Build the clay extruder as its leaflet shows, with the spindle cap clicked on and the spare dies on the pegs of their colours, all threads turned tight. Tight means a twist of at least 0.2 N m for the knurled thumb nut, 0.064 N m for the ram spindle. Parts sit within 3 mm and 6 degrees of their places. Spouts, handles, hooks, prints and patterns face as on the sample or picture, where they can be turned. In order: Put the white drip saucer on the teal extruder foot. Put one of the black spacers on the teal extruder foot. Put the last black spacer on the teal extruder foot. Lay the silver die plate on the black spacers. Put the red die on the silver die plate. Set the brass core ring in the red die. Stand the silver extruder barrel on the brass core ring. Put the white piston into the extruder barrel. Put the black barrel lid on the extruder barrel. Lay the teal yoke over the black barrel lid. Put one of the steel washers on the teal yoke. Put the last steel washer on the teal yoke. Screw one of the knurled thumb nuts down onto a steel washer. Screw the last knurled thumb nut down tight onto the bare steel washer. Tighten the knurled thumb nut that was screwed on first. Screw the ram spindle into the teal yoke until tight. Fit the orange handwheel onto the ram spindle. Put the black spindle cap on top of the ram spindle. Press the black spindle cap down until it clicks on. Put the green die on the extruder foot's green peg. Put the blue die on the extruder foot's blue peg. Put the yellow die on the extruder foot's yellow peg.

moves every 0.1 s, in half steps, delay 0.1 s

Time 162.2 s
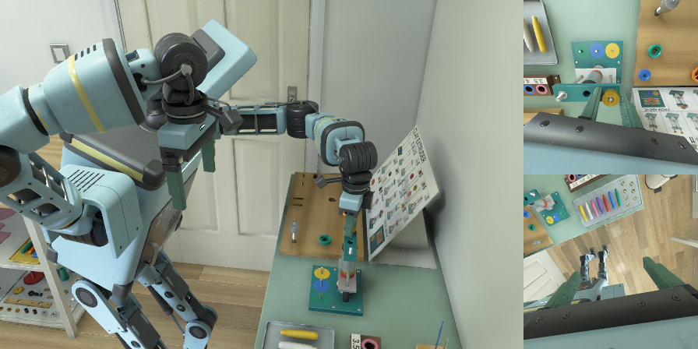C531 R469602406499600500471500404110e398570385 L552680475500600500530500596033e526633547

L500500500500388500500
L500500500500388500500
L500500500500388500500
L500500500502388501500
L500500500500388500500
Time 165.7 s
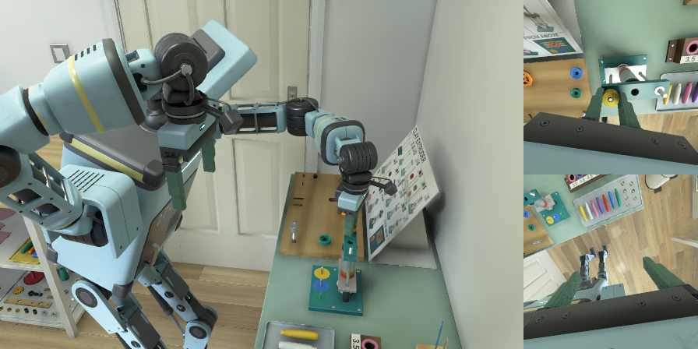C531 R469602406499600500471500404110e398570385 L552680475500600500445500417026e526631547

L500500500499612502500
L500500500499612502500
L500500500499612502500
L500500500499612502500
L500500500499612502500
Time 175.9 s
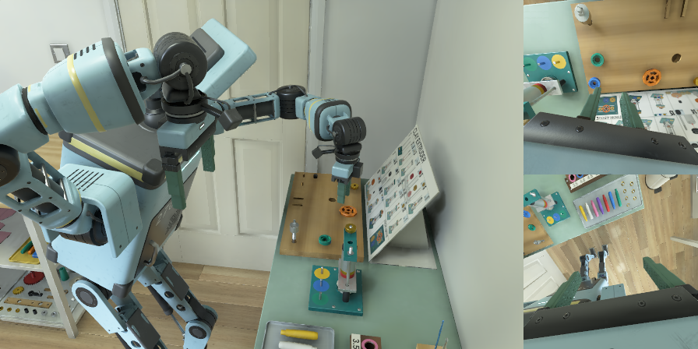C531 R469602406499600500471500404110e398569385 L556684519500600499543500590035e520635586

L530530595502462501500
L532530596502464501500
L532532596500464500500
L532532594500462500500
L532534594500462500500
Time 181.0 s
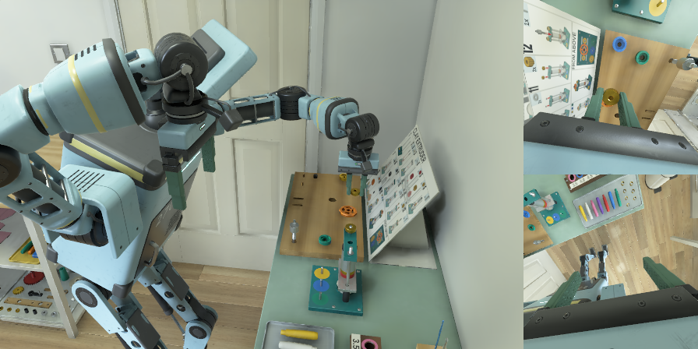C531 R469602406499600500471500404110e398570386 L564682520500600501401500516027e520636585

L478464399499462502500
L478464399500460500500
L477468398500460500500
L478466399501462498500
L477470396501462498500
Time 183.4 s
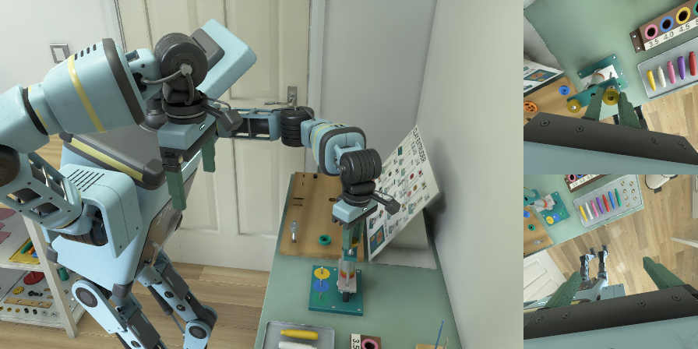C531 R469602406499600500471500404110e398569385 L549675454499600500426499433027e521629525

L500508500
L500510500
L500512500
L500510500
hold
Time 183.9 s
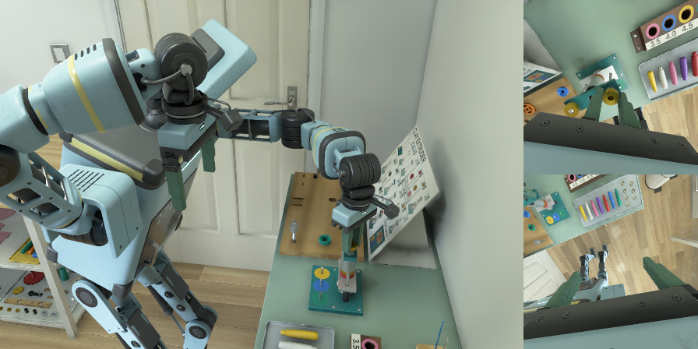C531 R469602406499600500471500404110e398569385 L549677454499600500426499433027e521630526

hold
hold
L500506500
L500512500
L500512500
L500504500
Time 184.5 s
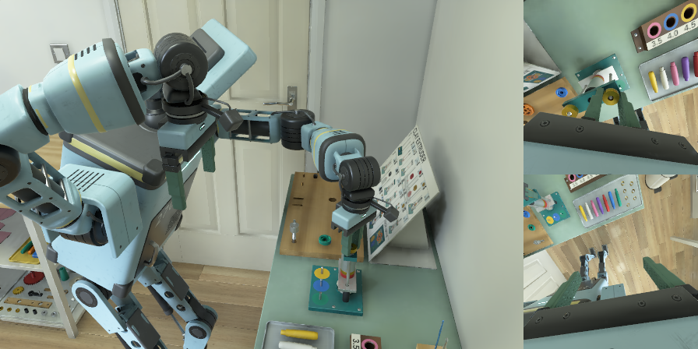C531 R469602406499600500471500404110e398569385 L549679454499600500426499433027e521631526

hold
hold
L500504500500546500500
L500504500500592500500
L500504500500610500500
L500504500500612500500
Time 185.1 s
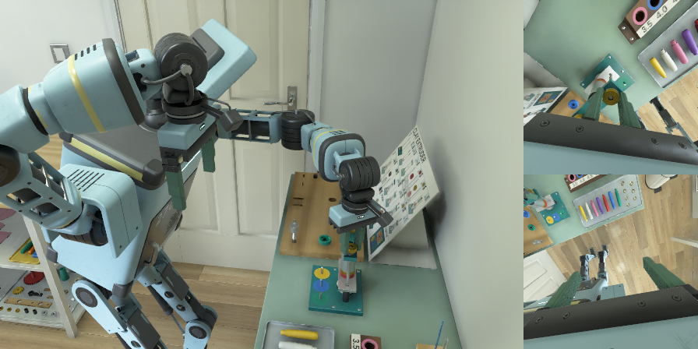C531 R469602406499600500471500404110e398569385 L549679454499600500405499470027e521631526

L500504500500614500500
L500504500498614499500
L500504500500614500500
L500504500500614500500
L500504500500614500500
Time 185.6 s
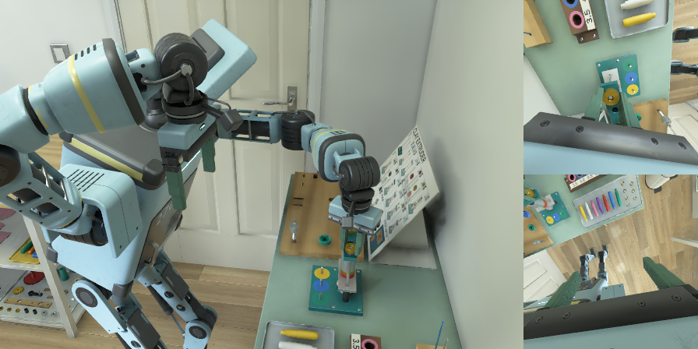C531 R469602406499600500471500404110e398569385 L549679454500600500425500566027e521632526

L498504499500614500500
L498504499500614500500
L498504499500616500500
L498504499500616500500
L500504500500614500500
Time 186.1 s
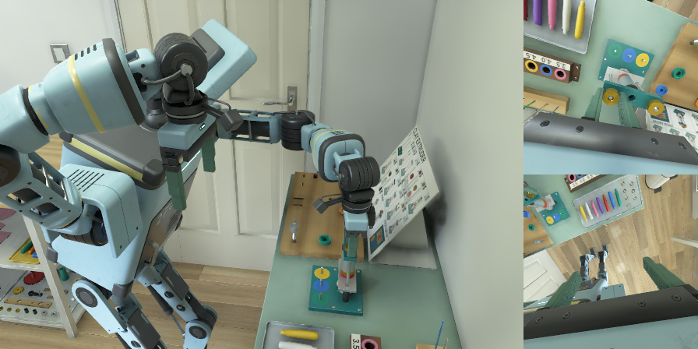C531 R469602406499600500471500404110e398569385 L549679454500600500520500598027e521632526

L499504502500614500500
L499504502500606500500
L499504502500568500500
hold
hold
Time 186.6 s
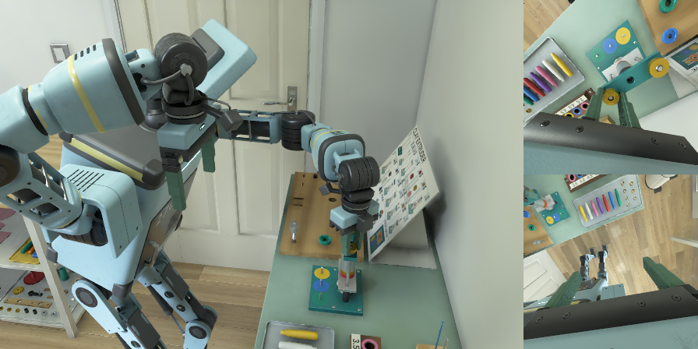C531 R469602406499600500471500404110e398569385 L549679454500600499585500553027e521632526

hold
L499504502502502501510
L499504502501502503506
hold
hold
L500500500501476498500
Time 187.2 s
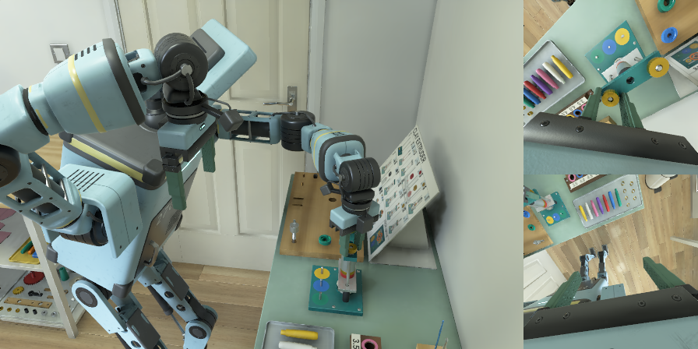C531 R469602406499600500471500404110e398569385 L549680454499600500585501552033e521632526

L500500500501432498500
L501500498500402500500
L500500500500392500500
L500500500500390500500
L500500500500390500500
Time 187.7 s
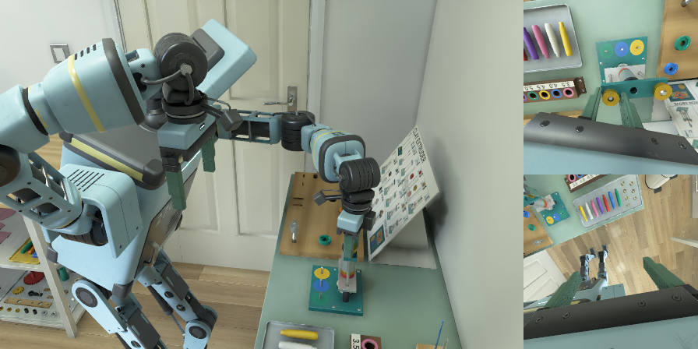C531 R469602406499600500471500404110e398569385 L549680454500600500539500592033e521632526

L500500500500390500500
L498500499500390500500
L500500500500390500500
L500500500500390500500
L500500500500390500500
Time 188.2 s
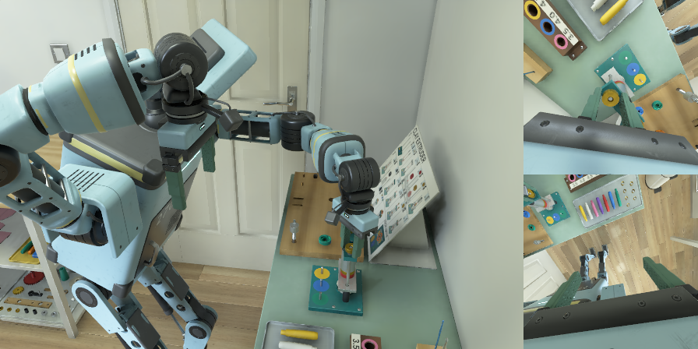C531 R469602406499600500471500404110e398569385 L549680454499600500442500582033e521632526

L500500500500390500500
L500500500500390500500
L500500500500390500500
L500500500500390500500e501492498
L500500500500390500500
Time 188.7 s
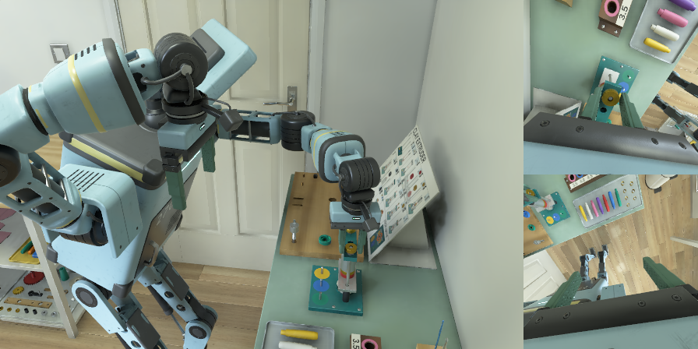C531 R469602406499600500471500404110e398569385 L549680454499600500400499494033e521632526

L500500500500390500500
L500500500500390500500
L500500500500390500500
L501500498500390500500
L500500500502390501500
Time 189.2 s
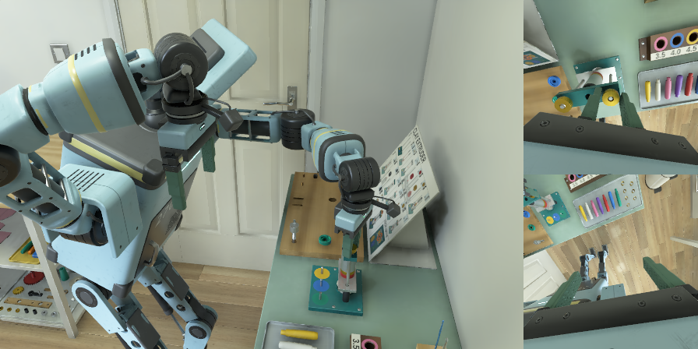C531 R469602406499600500471500404110e398569385 L549680454499600499453499412033e521631526

L500500500502390501500
L500500500500390500500
L500500500500390500500
L500500500500390500500
L500500500500392500500
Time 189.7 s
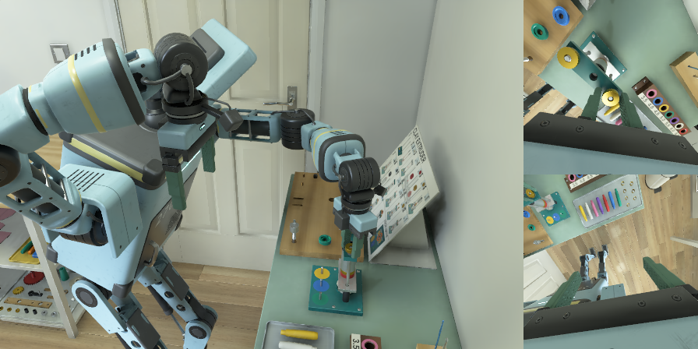C531 R469602406499600500471500404110e398569385 L549680454499600500550500413033e521631526

L500500500502392501500
L502500501502390501500
L500500500500414500500
L500500500500458500500
L500500500500488500500
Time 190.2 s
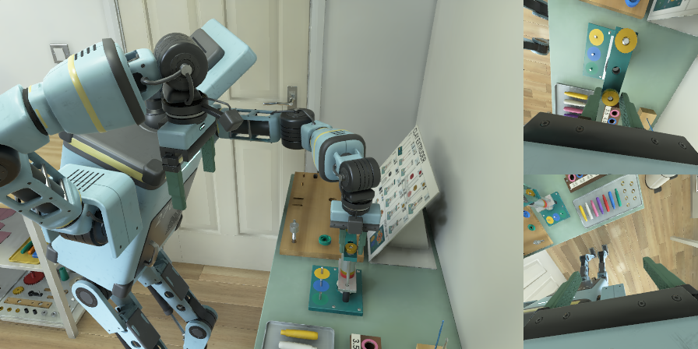C531 R469602406499600500471500404110e398569385 L549680454499600500599501490033e521631526

hold
L500500500500500500467
hold
hold
hold
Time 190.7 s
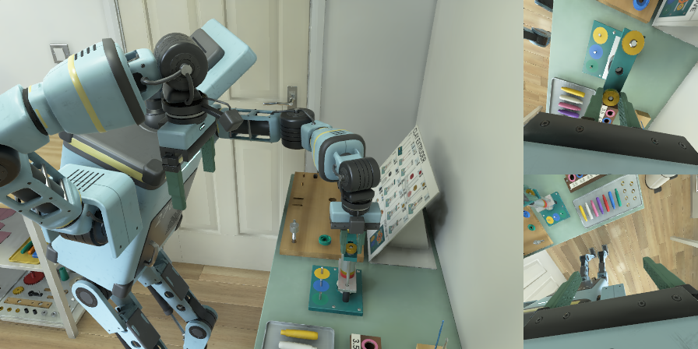C531 R469602406499600500471500404110e398569385 L549679454499600500600501495027e521631526

L500500500500526500500
L500502500500568500500
L500502500500598500500
L500502500500608500500
L500502500500610500500
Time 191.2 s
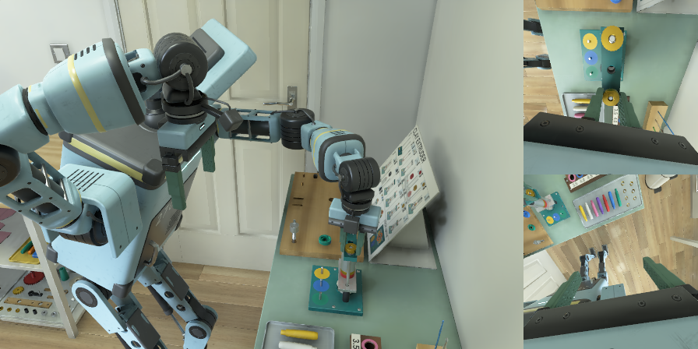C531 R469602406499600500471500404110e398569385 L549680454499600500589500454027e521631526

L502502501500610500500
L502502501500610500500
L502502501500610500500
L502502501500610500500
L503502499500610500500
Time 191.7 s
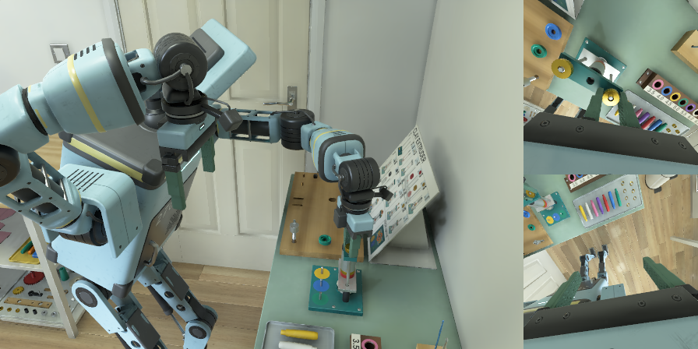C531 R469602406499600500471500404110e398569385 L549680454499600500508500400027e521631526

L501502498500610500500
L501502498498612499500
L501502498500612500500
L501502498500610500500
L501502498499610502500
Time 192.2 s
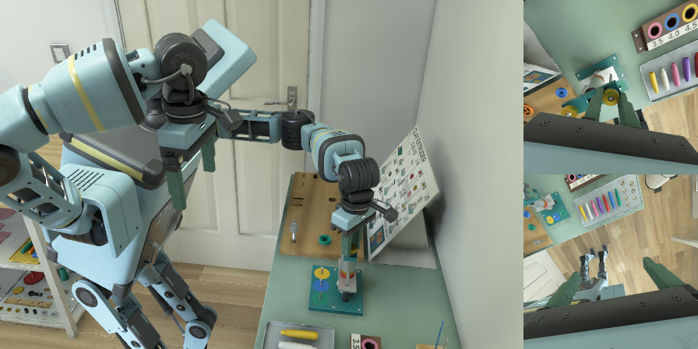C531 R469602406499600500471500404110e398569385 L549680454500600500419500441027e521632526

L501502498499610502500
L501502498498610499500
L501502498498610499500
L501502498499610502500
L501502498500612500500
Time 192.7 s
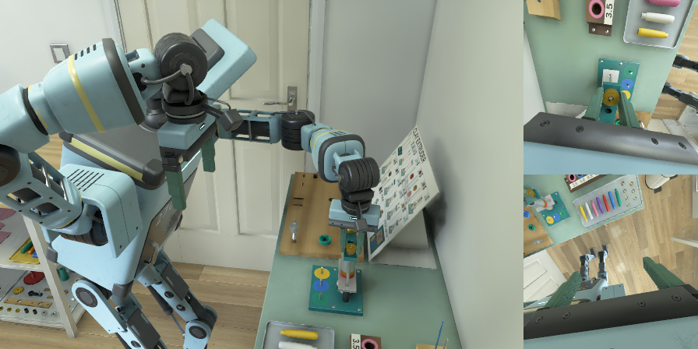C531 R469602406499600500471500404110e398569385 L549680454500600500407500537027e521632526

L501502498500612500500
L499502497500610500500
L499502497500610500500
L498502499499610502500
L498502499500610500500
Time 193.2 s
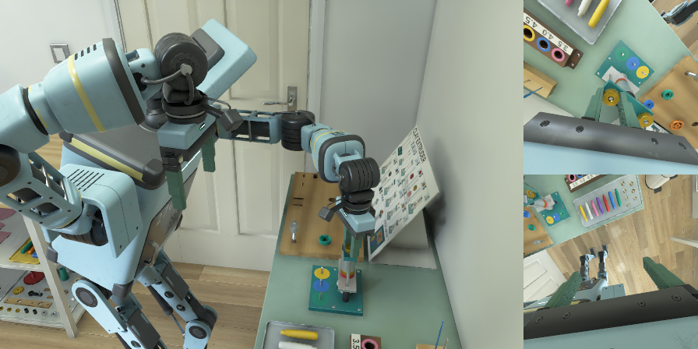C531 R469602406499600500471500404110e398569385 L549680454500600500483500598027e521632526

L500502500500610500500
L500502500500612500500
L500502500500610500500
L500500500500586500500
L500500500500542500500
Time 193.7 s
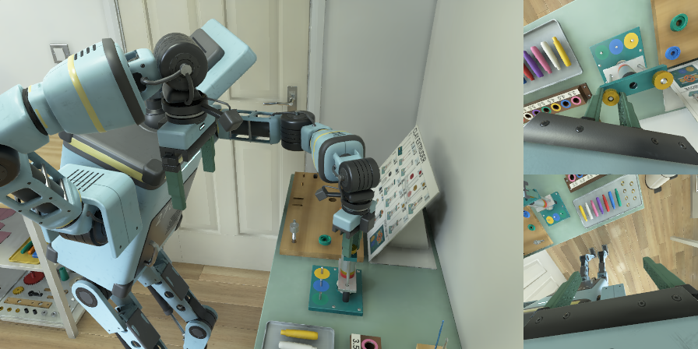C531 R469602406499600500471500404110e398569385 L549680454500600500575500567027e521632526

L500500500500512500500
hold
hold
L500500500500500500510
L500500500500500500506
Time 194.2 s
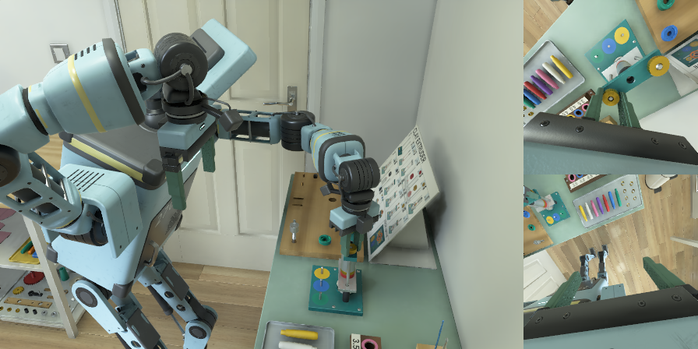C531 R469602406499600500471500404110e398569385 L549680454500600500586500551027e521632526

hold
hold
L500500500500476500500
L500500500500432500500
L500500500500400500500
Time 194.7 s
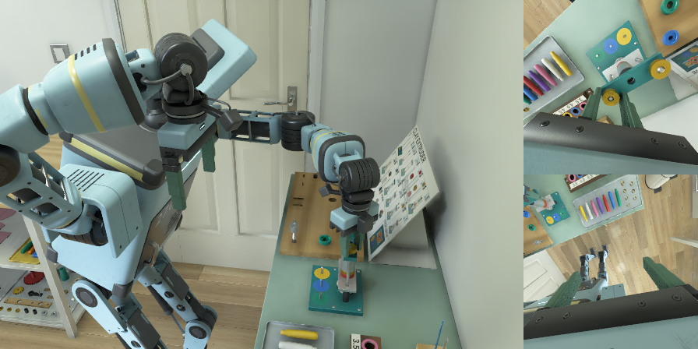C531 R469602406499600500471500404110e398569385 L549680454500600500578500562033e521632526

L500500500500392500500
L500500500500390500500
L500500500500390500500
L500500500500390500500
L500500500500390500500
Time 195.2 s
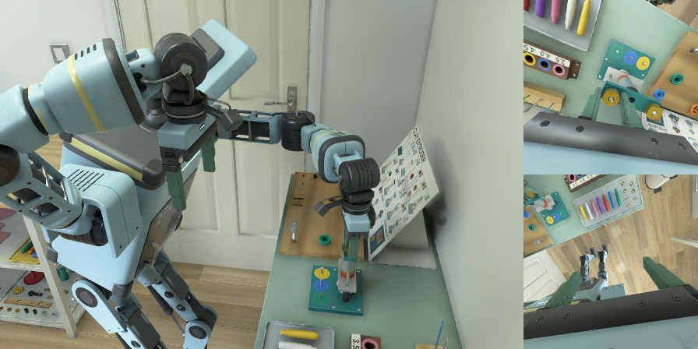C531 R469602406499600500471500404110e398569385 L549680454500600500490500600033e521632526

L500500500500390500500
L500500500500390500500
L500500500500390500500
L500500500500390500500
L500502500500388500500
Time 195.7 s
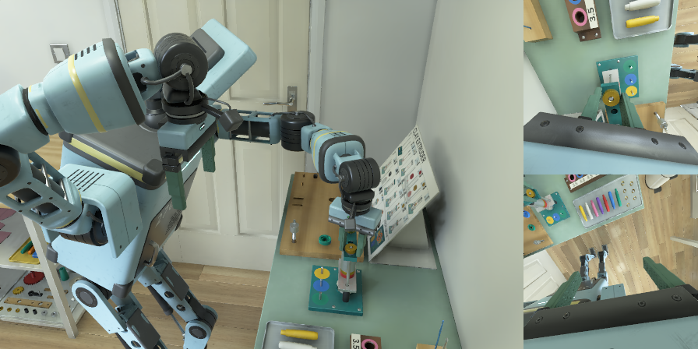C531 R469602406499600500471500404110e398569385 L549680454500600500410500544033e521632526

L500502500500388500500
L500500500500390500500
L500500500500390500500e501492504
L500500500500390500500
L500500500500390500500
